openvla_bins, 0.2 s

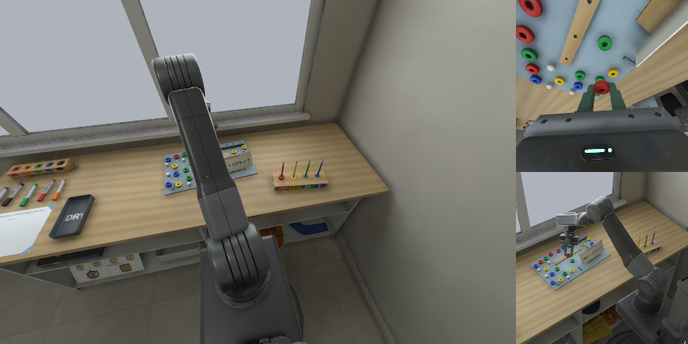R -292 -75 929, -24 86 46, 83 43 -37, 27. Base. Head -11 49. Camera 764, 0 -66 -75

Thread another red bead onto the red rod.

159 119 110 127 120 119 0 128 128 128 128 128
